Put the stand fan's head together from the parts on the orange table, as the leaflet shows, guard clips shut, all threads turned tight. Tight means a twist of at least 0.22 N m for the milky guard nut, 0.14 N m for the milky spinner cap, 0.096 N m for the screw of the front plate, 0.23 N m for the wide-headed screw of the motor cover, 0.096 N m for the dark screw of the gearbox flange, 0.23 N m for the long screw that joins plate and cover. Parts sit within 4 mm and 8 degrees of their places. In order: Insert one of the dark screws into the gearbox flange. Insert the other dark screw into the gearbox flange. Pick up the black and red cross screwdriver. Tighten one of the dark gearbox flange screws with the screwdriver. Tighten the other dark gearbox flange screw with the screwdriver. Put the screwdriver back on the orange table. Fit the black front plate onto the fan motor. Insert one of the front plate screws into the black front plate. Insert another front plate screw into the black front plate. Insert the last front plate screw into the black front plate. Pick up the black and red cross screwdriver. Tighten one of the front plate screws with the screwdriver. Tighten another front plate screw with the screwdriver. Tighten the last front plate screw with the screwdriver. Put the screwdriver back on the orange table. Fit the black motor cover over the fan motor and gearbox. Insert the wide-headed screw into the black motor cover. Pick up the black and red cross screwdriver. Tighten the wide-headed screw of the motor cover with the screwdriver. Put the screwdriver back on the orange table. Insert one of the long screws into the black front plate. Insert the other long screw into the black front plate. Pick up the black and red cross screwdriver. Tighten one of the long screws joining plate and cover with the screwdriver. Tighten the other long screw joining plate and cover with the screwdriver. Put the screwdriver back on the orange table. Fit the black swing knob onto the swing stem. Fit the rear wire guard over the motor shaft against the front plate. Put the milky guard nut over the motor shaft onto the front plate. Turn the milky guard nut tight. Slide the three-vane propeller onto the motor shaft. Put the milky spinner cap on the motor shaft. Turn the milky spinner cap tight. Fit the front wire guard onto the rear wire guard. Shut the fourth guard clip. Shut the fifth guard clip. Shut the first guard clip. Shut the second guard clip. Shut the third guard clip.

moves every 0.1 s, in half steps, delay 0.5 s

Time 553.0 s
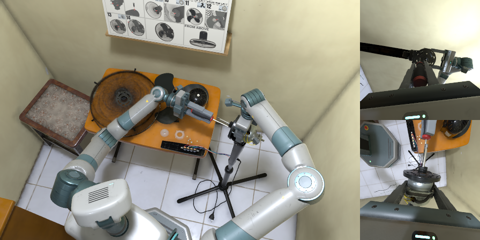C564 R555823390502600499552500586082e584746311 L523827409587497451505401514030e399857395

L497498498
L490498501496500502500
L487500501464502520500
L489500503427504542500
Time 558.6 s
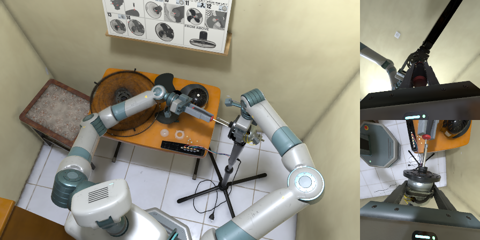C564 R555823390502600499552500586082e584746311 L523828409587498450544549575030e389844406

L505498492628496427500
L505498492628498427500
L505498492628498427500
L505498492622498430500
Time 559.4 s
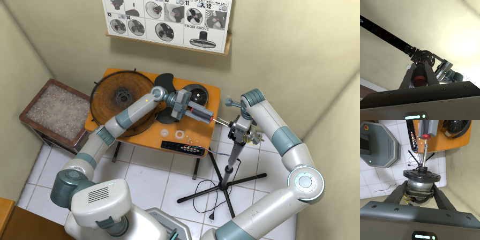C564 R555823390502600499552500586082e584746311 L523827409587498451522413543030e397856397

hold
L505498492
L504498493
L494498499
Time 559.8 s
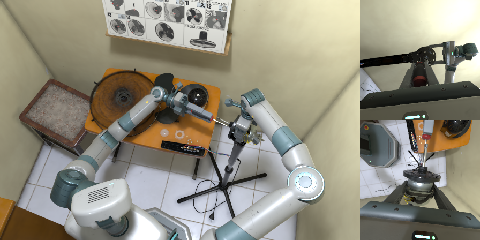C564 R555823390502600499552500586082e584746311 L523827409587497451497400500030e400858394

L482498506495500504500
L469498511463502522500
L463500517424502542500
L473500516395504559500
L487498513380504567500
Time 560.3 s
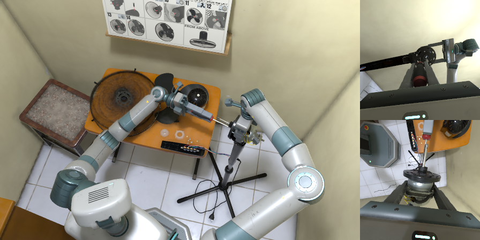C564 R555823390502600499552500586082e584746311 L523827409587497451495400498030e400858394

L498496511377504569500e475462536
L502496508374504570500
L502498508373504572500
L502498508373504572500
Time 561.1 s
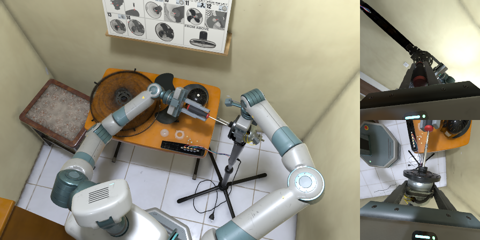C564 R555823390502600499552500586082e584746312 L519827413587497450543454578030e391850402

L503494507373504572500
L503494507373504572500
L501492506373504572500
L501490506375504573500
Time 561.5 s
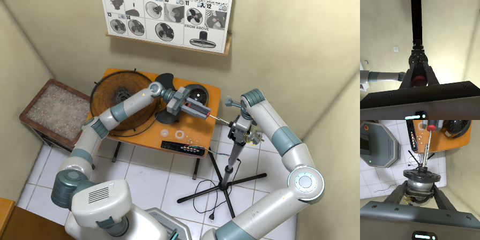C564 R555823390502600499552500586082e584746312 L520827414587497450548531582030e388844406

L501490506375504573500
L502490504373504574500
L501490506372504573500e495440530
L501490503373504572500e498438529
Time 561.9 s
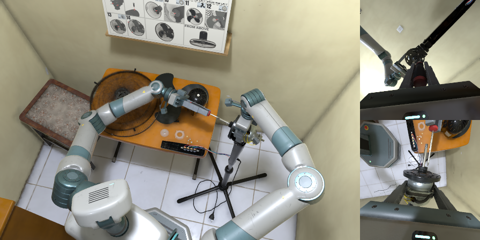C564 R555823390502600499552500586082e584746311 L520826416587497450524590537030e386837411

L500490504373504572500
L500488504375504573500
L501488503375504573500
L501488503375504573500
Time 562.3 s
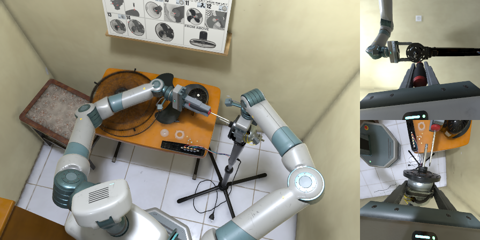C564 R555823390502600499552500586082e584746311 L521825416587497450485594470030e384828416

L501488503373504572500
L501486503373504572500
L501486503373504572500
L499486502373504572500
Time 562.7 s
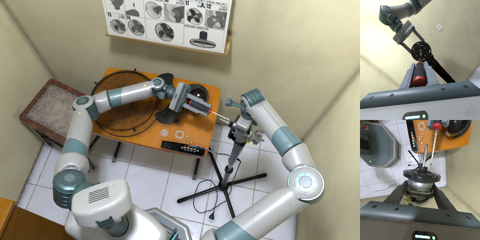C564 R555823390502600499552500586082e584746312 L521824417587497450456542421030e383818420

L500486500373504572500
L498488499373504572500
L500490500373504572500
L500494500379504569500
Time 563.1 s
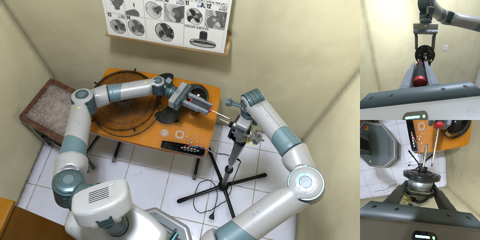C564 R555823390502600499552500586082e584746312 L521822418587497450453465419030e383809423

L500496500412504551500
L498496499449502529500
hold
hold
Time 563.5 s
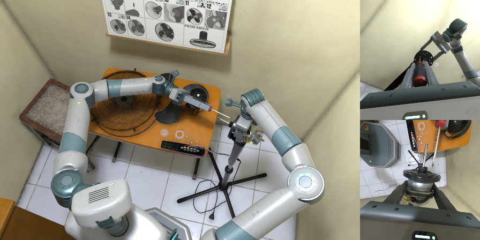C564 R555823390502600499552500586082e584746312 L521821418587497451478408467030e384800425

hold
hold
L499498497474502515500
L500498496451502529500e520462505
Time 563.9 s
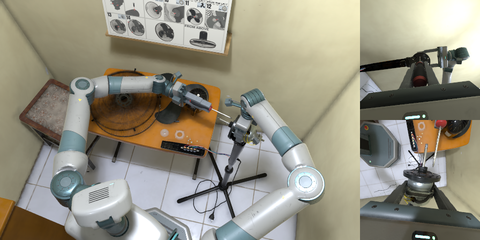C564 R555823390502600499552500586082e584746312 L522820418587497451499400504030e386795426

L500498496453502527500
L501498498469500519500
L498498499
hold
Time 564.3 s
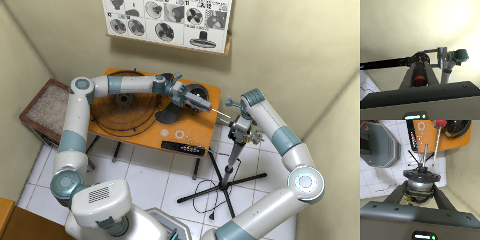C564 R555823390502600499552500586082e584746312 L521820418587497450503401511030e386794426

hold
hold
L509496494491500504500e522488502
L518496490484500507500e536480503
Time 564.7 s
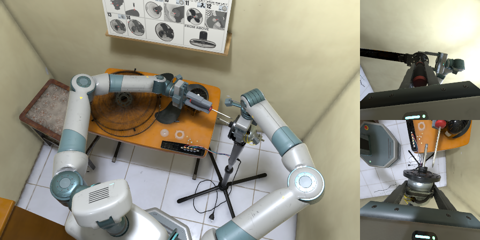C564 R555823390502600499552500586082e584746312 L522820418587498451513405528030e388790427

L519496488486500508500
hold
L503498495496500502500
hold
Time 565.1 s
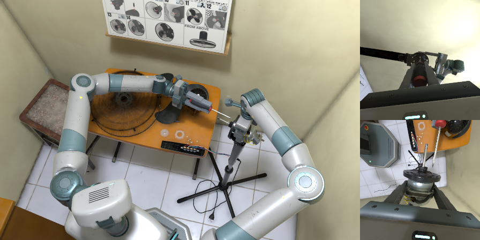C564 R555823390502600499552500586082e584746311 L522820418587498451514405529030e388789427

hold
hold
L499498497
L501498498
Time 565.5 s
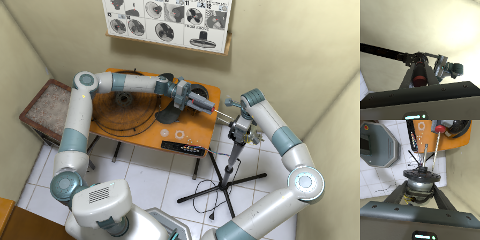C564 R555823390502600499552500586082e584746312 L524820417587498451517408535030e391786427

hold
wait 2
L499498497
L500498496
L504498493
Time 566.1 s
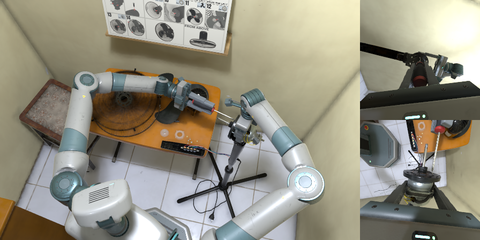C564 R555823390502600499552500586082e584746312 L524820417587497451517408536030e391786427

L510498492
hold
L506498494
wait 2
L503498495539500479500
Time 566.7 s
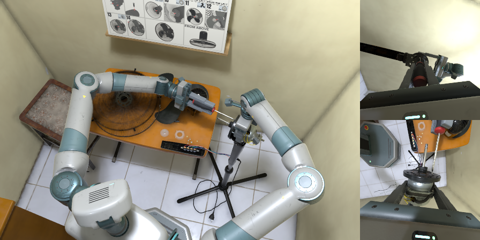C564 R555823390502600499552500586082e584746311 L525820416587497451517408536030e392787427

L503498495576498458500
L501498494608496440500
L501498494620496433500
L501498494624496429500
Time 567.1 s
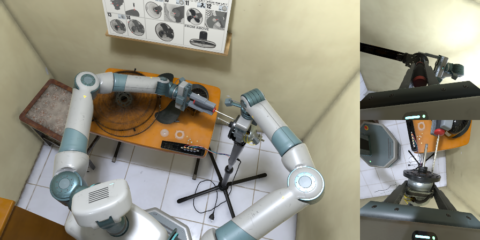C564 R555823390502600499552500585082e584746311 L526820416587497451517408536030e392787427

L503498495626496430500
L503498495627496428500
L503498495627496428500
L503500495627496428500
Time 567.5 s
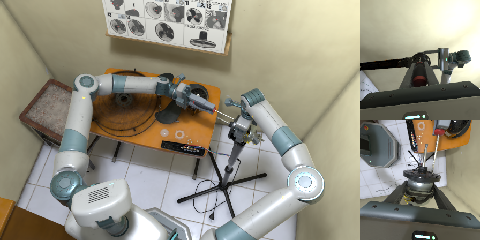C564 R555823390502600499552500585082e584746311 L526820416587497451487403482030e390792427

L503500495627496428500
L503500495627496428500e500550486
L503500495627494428500
L503500495627494428500
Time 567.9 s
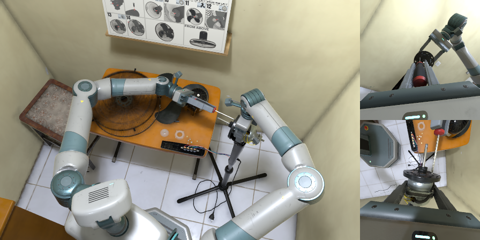C564 R555823390502600499552500585082e584746311 L526820416587497450459438433030e388801425

L503500495627494428500
L503500495626494430500
L503498495626494430500
L503498495627496428500
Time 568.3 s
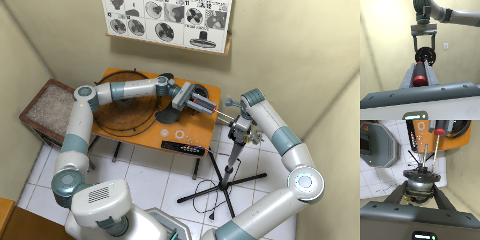C564 R555823390502600499552500585082e584746311 L526820416587497450451512414030e387809423

L505498496627496428500
L504500498627496428500
L505500496627496428500
L505498496625494427500
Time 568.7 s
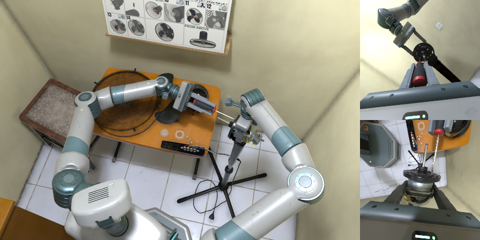C564 R555823390502600499552500585082e584746311 L526820416587497450471578445030e387818421

L502498497625494427500
L502498497625496427500e522548476
L502498497627496428500
L504498498627496428500
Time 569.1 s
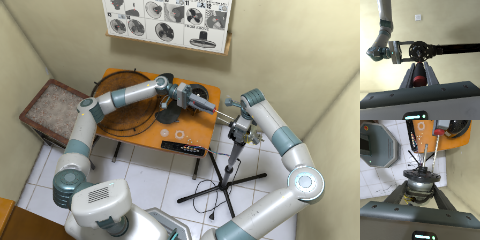C564 R555823390502600499552500585082e584746311 L526820416587498450508599509030e389826417

L502498497627496428500
L503498495625496427500
L503498495625496427500
L503498495625496427500
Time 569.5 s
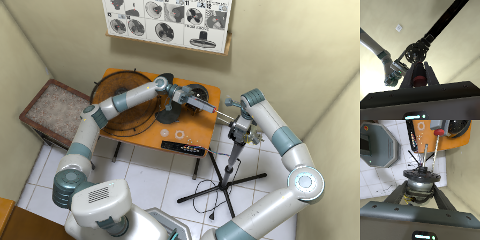C564 R555823390502600499552500585082e584746311 L526820416587498450540562567030e391833414

L503496495621496431500
L502496497588498449500
L502496497552498469500
hold
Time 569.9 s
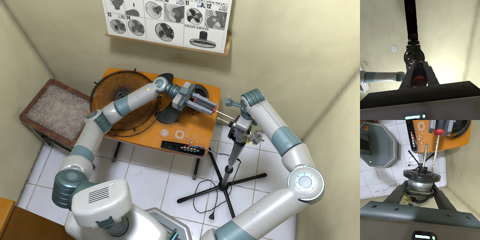C564 R555823390502600499552500585082e584746311 L526820416587498451549489586030e394840409

hold
hold
hold
L497498498500500500500
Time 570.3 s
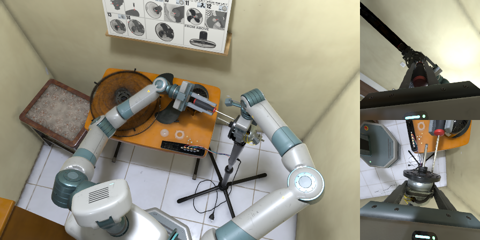C564 R555823390502600499552500585082e584746311 L526820416587497451536434566030e398845406

L492498502493500503500
L490498501460502522500
L492498502423502544500
L494498501394504561500e477462526
L497496501379504569500
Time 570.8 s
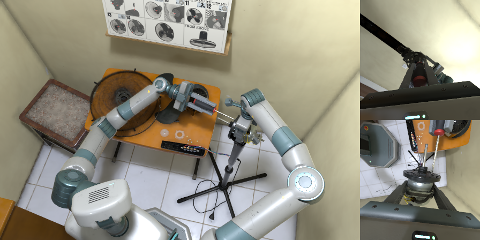C564 R555823390502600499552500585082e584746311 L526820416587497451534431564030e398846406

L498498499373504572500
L498498499369504574500
L498500499369504574500
L497498498369504574500
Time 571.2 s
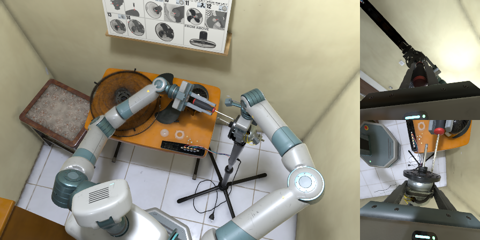C564 R555823390502600499552500586082e584746311 L525820416587497451545462581030e395843408

L498498499369504574500
L498498499371504575500
L498498499369504574500e488446528
L498498499371504575500
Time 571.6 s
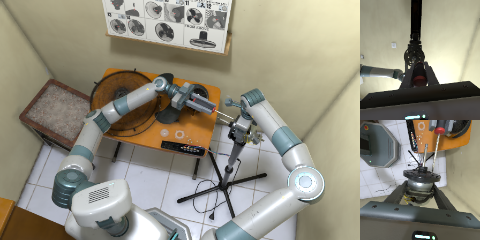C564 R555823390502600499552500586082e584746312 L525820416587497450547540579030e391836412

L497498498369504574500
L497498498371504575500
L497498498371504575500
L498498499372504573500
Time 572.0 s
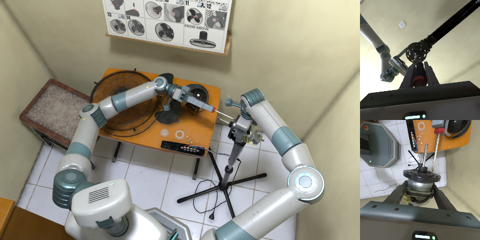C564 R555823390502600499552500586082e584746312 L525820416587497450519594528030e388829416

L498498499369504574500
L498498499369504574500
L498496499369504574500
L499496497371504575500
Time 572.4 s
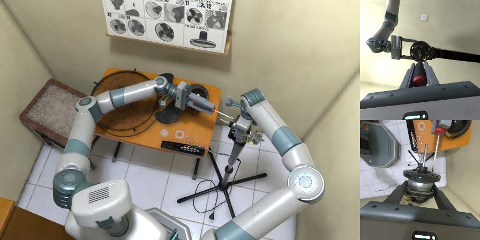C564 R555823390502600499552500586082e584746312 L525820416587497450479589459030e386820420

L498496499372504573500
L498498499372504573500e514440516
L498498499369504574500
L498498499376504571500
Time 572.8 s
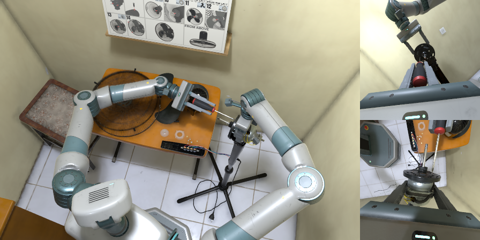C564 R555823390502600499552500586082e584746312 L525820416587497450453527416030e386812423

L498498499409504552500
L498496499449502529500
hold
L498498499492500505500
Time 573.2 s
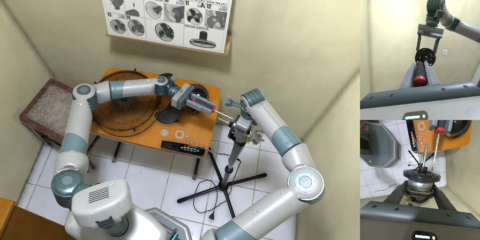C564 R555823390502600499552500586082e584746312 L525820416587497451456449426030e387802425

hold
hold
hold
L501496498
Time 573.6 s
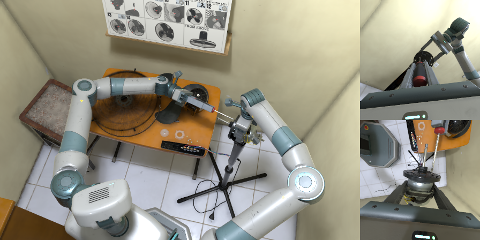C564 R555823390502600499552500586082e584746312 L525820416587498450471417453030e388797426

hold
hold
hold
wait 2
L502496497
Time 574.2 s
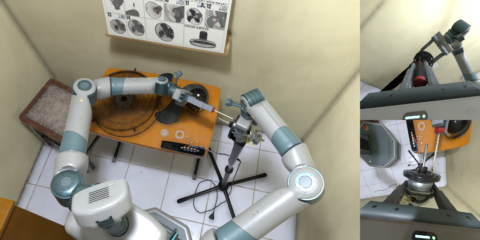C564 R555823390502600499552500586082e584746312 L525820416587498450472416454030e388797426

L506496494
L510496492505500496500
L509498494537498478500
L506498494574498457500
L504498493604496440500
L504498493618496432500
L504498493624494429500
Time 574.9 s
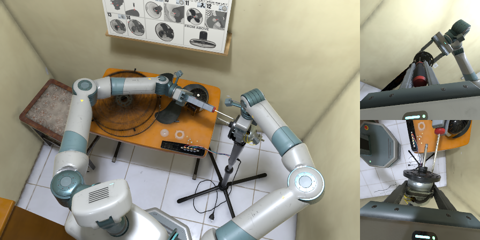C564 R555823390502600499552500586082e584746312 L526820416587498450472416454030e389797426

L503498495625494427500
L503498495625494427500
L505498496625494427500
L505498496627494428500e508554484
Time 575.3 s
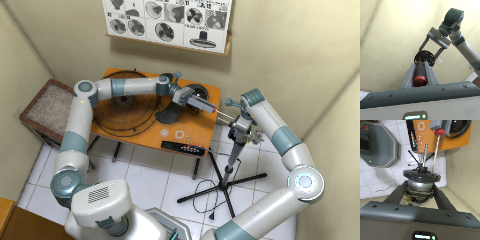C564 R555823390502600499552500585082e584746311 L526820416587497450456446428030e388803425

L505498496628494427500
L505498496628494427500
L505498496627494426500
L505498496625494427500
